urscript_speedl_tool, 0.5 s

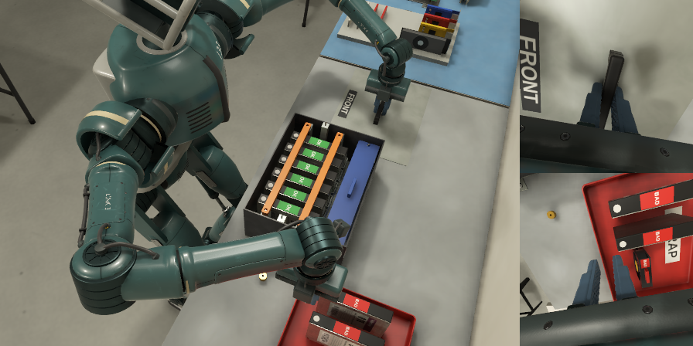R 80 828 318, 0 100 0, 92 0 -40, 18. L 347 997 946, 1 100 1, 91 0 -41, 14. Base. Camera 1017, -1 81 58, 100 1 0

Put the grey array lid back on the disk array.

speedl(in_tool([0.000, 0.000, 0.000, 0.00, 0.00, 0.00]), a=5) # right
rq_move(213) # right
speedl(in_tool([-0.015, -0.001, -0.103, 0.00, 0.00, 0.00]), a=5) # left
rq_move(255) # left
set_base([0.000, 0.000, 0.000])
